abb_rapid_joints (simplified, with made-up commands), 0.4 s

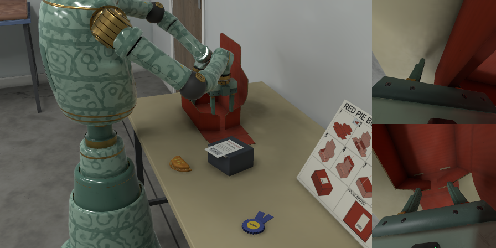R joints 52 18 -63 83 86 -114 2, 472 -90 870, 2 1 -100, 100 -2 2, 65. L joints 78 26 -118 69 122 -78 63, 439 209 804, -29 3 -96, -2 -100 -3, 45. Torso joints 391. Base. Camera -165 -1721 1638, 26 87 -43, 95 -30 -2
T_ROB_R: MoveAbsJ [52.3,17.6,-63.1,82.8,86.2,-114.1,2.4], v10, fine, tool0;
T_ROB_R: g_MoveTo 64.7;
T_ROB_L: MoveAbsJ [78.4,25.5,-117.6,68.9,121.7,-78.1,62.8], v10, fine, tool0;
T_ROB_L: g_MoveTo 44.7;
Set_torso [391.5];
Set_base [0.0,0.0,0.0];

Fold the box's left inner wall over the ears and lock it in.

T_ROB_R: MoveAbsJ [51.5,17.0,-63.4,80.9,84.8,-112.6,0.8], v20, fine, tool0;
T_ROB_R: g_MoveTo 66.6;
T_ROB_L: MoveAbsJ [78.5,24.3,-116.4,67.4,126.6,-82.3,62.5], v40, fine, tool0;
